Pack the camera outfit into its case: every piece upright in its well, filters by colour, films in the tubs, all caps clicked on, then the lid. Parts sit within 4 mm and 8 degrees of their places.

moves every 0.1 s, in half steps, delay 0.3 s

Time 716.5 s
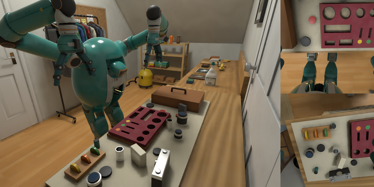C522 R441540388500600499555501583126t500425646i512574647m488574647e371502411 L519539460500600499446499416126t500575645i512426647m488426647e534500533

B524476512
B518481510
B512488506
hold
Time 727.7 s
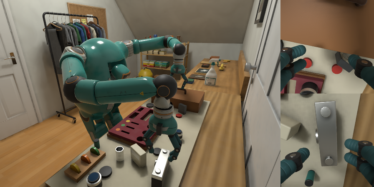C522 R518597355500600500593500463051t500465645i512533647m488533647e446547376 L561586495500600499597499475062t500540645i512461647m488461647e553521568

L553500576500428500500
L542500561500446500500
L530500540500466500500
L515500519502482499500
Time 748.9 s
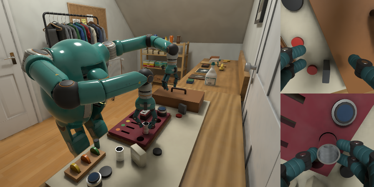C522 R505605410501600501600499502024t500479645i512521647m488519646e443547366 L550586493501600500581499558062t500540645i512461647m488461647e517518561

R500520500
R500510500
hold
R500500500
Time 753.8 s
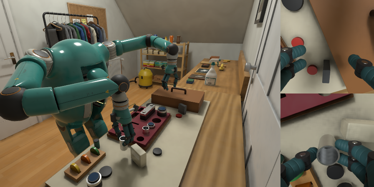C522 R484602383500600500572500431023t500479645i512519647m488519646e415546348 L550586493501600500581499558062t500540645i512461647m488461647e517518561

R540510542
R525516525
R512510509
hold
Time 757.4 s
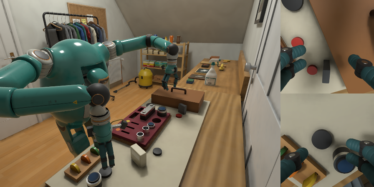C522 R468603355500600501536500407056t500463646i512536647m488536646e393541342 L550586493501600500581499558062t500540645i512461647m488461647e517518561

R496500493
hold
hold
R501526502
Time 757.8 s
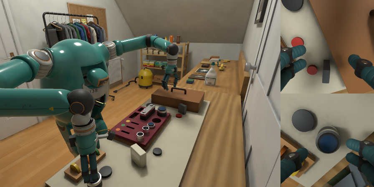C522 R461603345500600501528501404056t500463646i512536647m488536646e386538341 L550586493501600500581499558062t500540645i512461647m488461647e517518561

R501550502
R500552500
R500538500497500499500
R500522500
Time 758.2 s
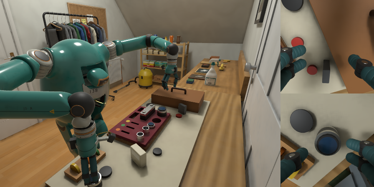C522 R461607345499600501528501404056t500463646i512536647m488536646e386539342 L550586494501600500581499558062t500540645i512461647m488461647e517518561

hold
hold
R500502500t500504500i500495500m500496501
Rt500505500m500495501
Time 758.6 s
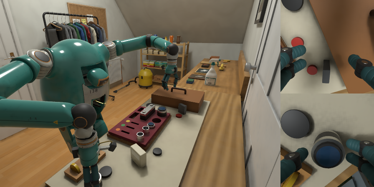C522 R461614345500600500528500404056t500463646i512536647m488536646e387543342 L550586493501600500581499558062t500540645i512461647m488461647e517518561

Rt500505500i500494500m500495500
Rt500505500i500494500m500494500
Rt500505500i500494500m500494500
Rt500505500i500494500m500495500
Rt500502499i500498499m500499499
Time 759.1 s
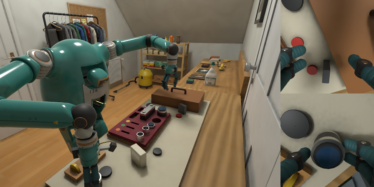C522 R461614345500600500528500404045t500468646i512530647m488531647e387543342 L550586493501600500581499558062t500540645i512461647m488461647e517518561

R500498500t500508498i500493498m500494498
R501480502t500515496i500488497m500489497e499484498
R504456507t500519494i500485496m500486496
R516434523
R529426543i500485496m500486497
R546436568
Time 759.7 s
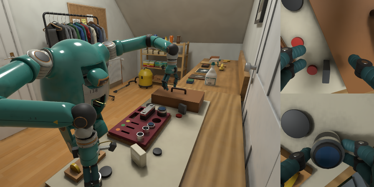C522 R461613345500600500528500404041t500470646i512528647m488528646e387542342 L550586493501600500581499558062t500540645i512461647m488461647e517518561

R558456587
R564474597
R565486599
R563494600e591512527
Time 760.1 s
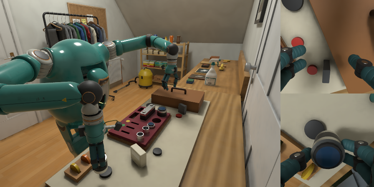C522 R467598354500600499528499404040t500471645i512528647m488528647e393538342 L550586493501600500581499558062t500540645i512461647m488461647e517518561

R565496599e592510533
R566498600502500499500e593512542
R567500602
R566498600
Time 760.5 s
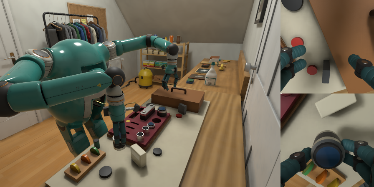C522 R481595376500600499528499404039t500471645i512528647m488528647e412542346 L550586493501600500581499558062t500540645i512461647m488461647e517518561

R563500600
R564498601
R565498599
R565504599
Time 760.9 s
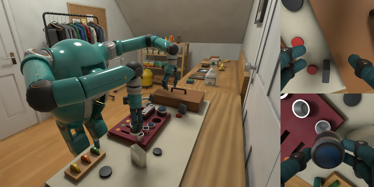C522 R496594398500600500528500404039t500471645i512528647m488528647e433544357 L550586493501600500581499558062t500540645i512461647m488461647e517518561

R564508597
R558516591e557494588
R551524577
R533532550
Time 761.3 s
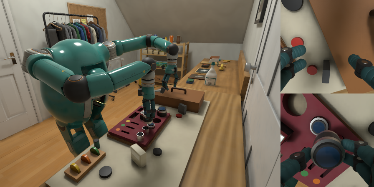C522 R510595420500600499528500404039t500471645i512528647m488528647e451545375 L550586493501600500581499558062t500540645i512461647m488461647e517518561

R517534525
R507522508
R501506502
hold
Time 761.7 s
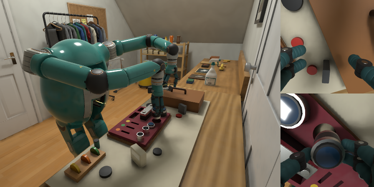C522 R520600437500600499528499404039t500471645i512528647m488528647e460545392 L550586494501600500581499558062t500540645i512461647m488461647e517518561

hold
R500506500498500501500
R498514501
R498516501498500501500
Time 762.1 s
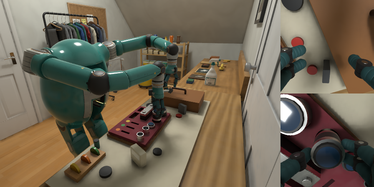C522 R521603438500600499528499404039t500471645i512528647m488528647e461547393 L550586493501600500581499558062t500540645i512461647m488461647e517518561

R500516500
R500520500
R500524500
R500524500
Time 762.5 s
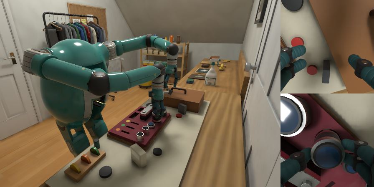C522 R521605438500600498528498404039t500471645i512528647m488528647e461548394 L550586493501600500581499558062t500540645i512461647m488461647e517518561

R500520500
R500512500
hold
hold
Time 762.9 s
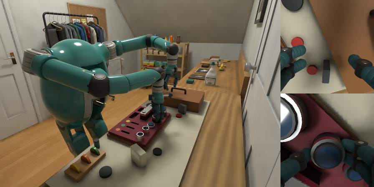C522 R521610438500600498528498404039t500471645i512528647m488528647e460550395 L550586493501600500581499558062t500540645i512461647m488461647e517518561

R500502500t500509498i500492498m500493498
Rt500501500i500499500m500499500
Rt500498500i500502500m500502500
R500500500t500497500i500503500m500503500
R500480500t500497500i500504500m500504500
R497458495500496500500t500494500i500506500m500506500
R487448468500472500500t500496500
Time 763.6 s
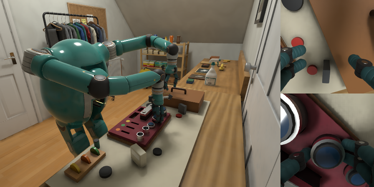C522 R521612438500600498528498404042t500469645i512529647m488529647e460551395 L550586493501600500581499558062t500540645i512461647m488461647e517518561

R476454438500446500500m500503500e479470434
R470468414500426500500i500501500e465474419
R465484405500416500500e455484420
R465492405501412502500e450488425
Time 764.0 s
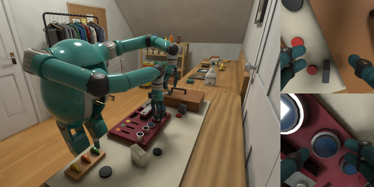C522 R520605435500600498537498407053t500464645i512534647m488534647e459548391 L550586494501600500581499558062t500540645i512461647m488461647e517518561

R467496409501410502500
R466502411501410502500
R469498412501412502500
R468498410499412503500
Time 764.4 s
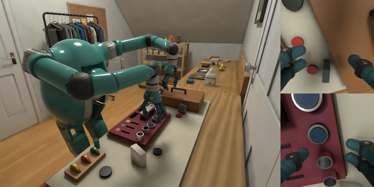C522 R513600415501600498583498445054t500464645i512535647m488535647e450543373 L550586493502600500581499558062t500540645i512461647m488461647e517518561

R466500407499410503500
R467500409500416500500e446484457
R469502412500426500500e449484462
R474500430500444500500
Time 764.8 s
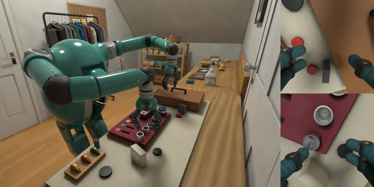C522 R505600395501600499600500509054t500464645i512535647m488535647e438542361 L550586493501600500581499558062t500540645i512461647m488461647e517518561

R481500451499462503500
R491498473498480501500
R498500492500494500500
hold
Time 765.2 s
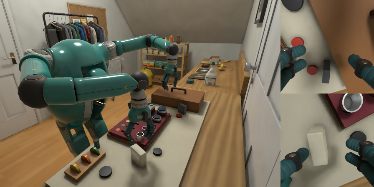C522 R499600377501600500580500559054t500464645i512535647m488535647e427539353 L550586493501600500581499558062t500540645i512461647m488461647e517518561

hold
R499524498500506500500t500504500i500495500m500496500
R499548498500512500500t500505500m500495500
R499552498t500505500i500495500m500495500
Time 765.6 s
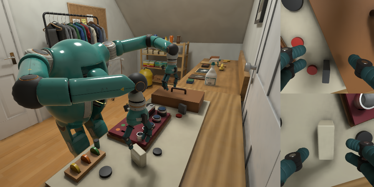C522 R498600373500600500575500567054t500464645i512535647m488535647e425539352 L550586494501600500581499558062t500540645i512461647m488461647e517518561

R499538498500504500500t500502500m500498500
R500520500t500507499i500494499m500494499
Rt500503499i500497499m500497499
R500500500t500509498i500493498m500493498
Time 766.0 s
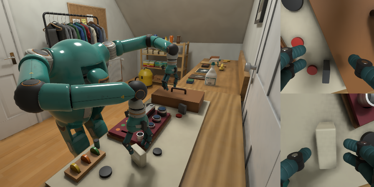C522 R497608373500600500578500562046t500468645i512531647m488531647e425543352 L550586493501600500581499558062t500540645i512461647m488461647e517518561

Rt500498500i500501500m500501500
Rt500502501i500497501m500497501
R500502500t500502501i500497501m500497501
Rt500503501
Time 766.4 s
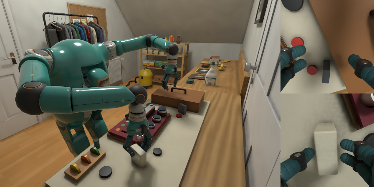C522 R497610373500600500579500562036t500473644i512527646m488527646e425544352 L550586493501600500581499558062t500540645i512461647m488461647e517518561

R500502500t500504500i500495500m500495500
Rt500504500i500495500m500495500
Rt500501500i500495500
Rt500503499i500498499m500498499
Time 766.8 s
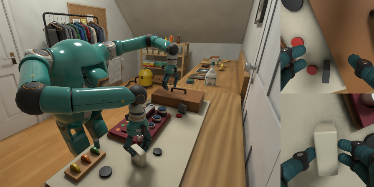C522 R497611373500600500579500562030t500476645i512523647m488523646e425544352 L550586493501600500581499558062t500540645i512461647m488461647e517518561

Rt500510497i500493498m500494498
R500498500t500516494i500489496m500489496
R498480501500504500500t500518494i500487496m500488496
R498456505500510500500t500517494i500486496m500487496
R498432522500518500500i500486495
R497420543500526500500m500486496
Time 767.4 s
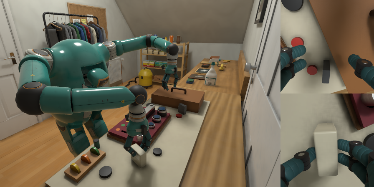C522 R497611373500600500579500562025t500478645i512520647m488521646e425545352 L550586493501600500581499558062t500540645i512461647m488461647e517518561

R495426572500534500500e521464509
R491442594500542500500
R490462609500546500500
R489480614501546502500
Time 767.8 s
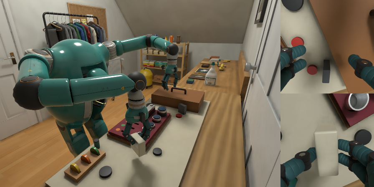C522 R497597378500600500586500551024t500479645i512520647m488521646e426539352 L550586493501600500581499558062t500540645i512461647m488461647e517518561

R489492619501548502500
R490498616500548500500
R488500617500548500500
R489502619500548500500
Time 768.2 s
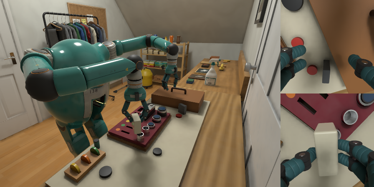C522 R495589401500600499598500520024t500479645i512520647m488520647e434536357 L550586493501600500581499558062t500540645i512461647m488461647e517518561

R488508617500546500500e556506562
R489516614503544501500e552510567
R491528602502538499500
R492538583500530500500
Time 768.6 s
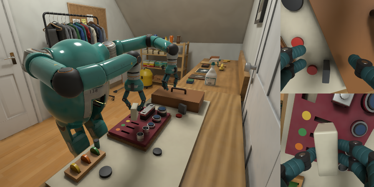C522 R492588427500600499599500484024t500479645i512520647m488520647e446538368 L550586493501600500581499558062t500540645i512461647m488461647e517518561

R494544550500522500500
R498540522502514499500
R499524507
hold
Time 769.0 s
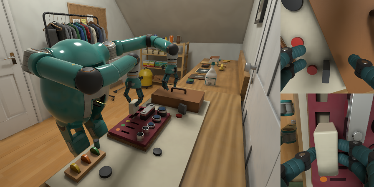C522 R490594449500600499590500457024t500479645i512520647m488520647e456541382 L550586494501600500581499558062t500540645i512461647m488461647e517518561

hold
hold
R499506498499500498500
R499512498
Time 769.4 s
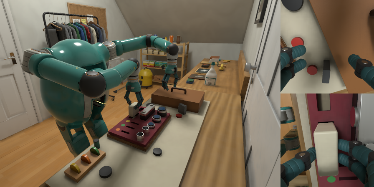C522 R489600452500600500587500451024t500479645i512520647m488520647e457545385 L550586493501600500581499558062t500540645i512461647m488461647e517518561

R500512500497500499500
R501512502
R500518500
R500524500
R500524500
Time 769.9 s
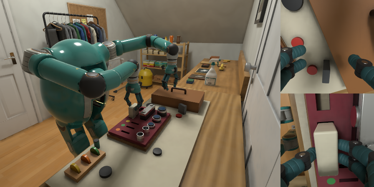C522 R489602452501600499587498451024t500479645i512520647m488520647e457546385 L550586493501600500581499558062t500540645i512461647m488461647e517518561

R500520500
R500510500
hold
R500500500
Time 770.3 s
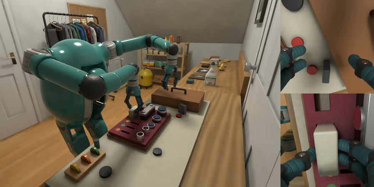C522 R489607452501600498587498451024t500479645i512520647m488520647e456549385 L550586493501600500581499558062t500540645i512461647m488461647e517518561

hold
Rt500512496i500490497m500490497 L502500496t500496500i500504500m500504500
R500500500t500504499i500496499m500496499 L514500480t500488500i500512500m500512500
R500502500t500499500i500501500m500501500 L528502461t500488500i500512500m500512500
Rt500498500i500502500m500502500 L545508438t500492500i500507500m500507500
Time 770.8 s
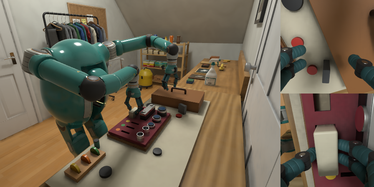C522 R489608452501600498587498451024t500479645i512520647m488520647e456550385 L550586493501600500581499558062t500540645i512461647m488461647e517518561

R500498500t500497500i500503500m500503500 L555518423t500494499i500505499m500505499
R500480500t500496500i500504500m500504500 L557536422t500497500i500503500m500503500
R498456497500498500500t500495500i500505500m500505500 L549550433t500495499i500504499m500504499
R491432484500486500500t500497500 L532552459t500488497i500510498m500510498
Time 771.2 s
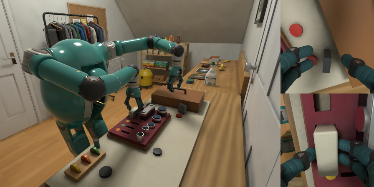C522 R489609452501600498587498451029t500476645i512522647m488522647e456550385 L557587483501600500581499558040t500529645i512471647m488471647e521521552

R480420465500472500500 L515548482t500498500i500502500m500502500
R464432437500460500500 L504528495t500493498i500506499m500506499
R452448412501454502500 Lt500506502i500497501m500497501
R447470399501450502500e427474408 L500500500i500497501m500497501
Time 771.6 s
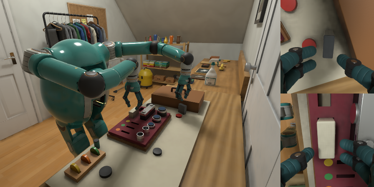C522 R488597450501600498591498458038t500472645i512527647m488527647e456545383 L566598471501600500581499558025t500520644i512478645m488478645e526528534

R444484394501446502500
R442494393499444503500
R443500395499442503500
R443502395499442503500
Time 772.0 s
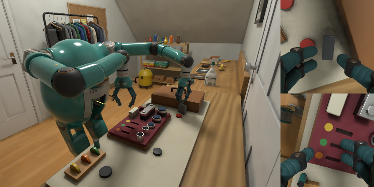C522 R478588430502600500600498493038t500472645i512527647m488528647e445537366 L567600471501600500581499558030t500524645i512477646m488477646e526530533

R444500394500442500500
R442500393500442500500
R443502395498442501500
R443502395498444501500
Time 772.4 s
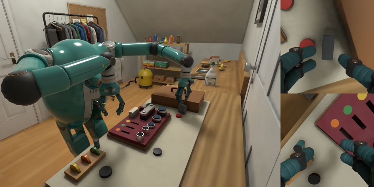C522 R465587407501600500594499535038t500472645i512527647m488528647e421535349 L567600471501600500581499558032t500525645i512476646m488476646e526530533

R443500395499448503500
R449500402499456503500
R455500413498462501500
R464500433498470501500
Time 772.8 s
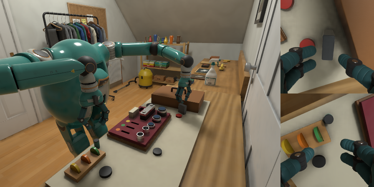C522 R452588383501600501571499571038t500472645i512527647m488528647e392530342 L567600471501600500581499558032t500525645i512476646m488476646e526530533

R473500453500480500500
R486500476
hold
R502500499498498501500
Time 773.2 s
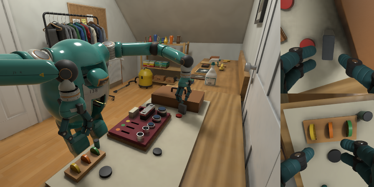C522 R443588366500600501550499586038t500472645i512527647m488528647e373522343 L567600471501600500581499558032t500525645i512476646m488476646e526530533

hold
R500500500
hold
L499498503
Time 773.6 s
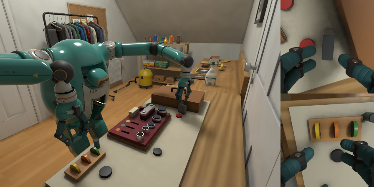C522 R442588364500600500548500588038t500472645i512527647m488528647e370520344 L567600471501600500581499558032t500525645i512476646m488476646e526530533

L498498505
L498498504
L498500501
hold
hold
